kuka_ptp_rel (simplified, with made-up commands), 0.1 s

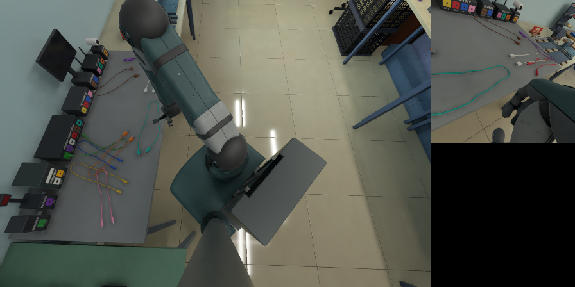R joints 5 45 133 -27 20, 470 -7 104, -8 21 -97, 93 -34 -15, 12, tips 18 28 106, 18 66 108, 7 44 74. Torso joints 778. Base. Head -46 69. Camera -23 133 903, 25 -26 -93, -72 -69 0

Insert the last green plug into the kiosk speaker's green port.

PTP_REL {A1 -0.04, A2 0.04, A3 -0.08, A4 0.06, A5 0.03}
SET_base({forward 20.1, left 0.0, turn_left 0.05})
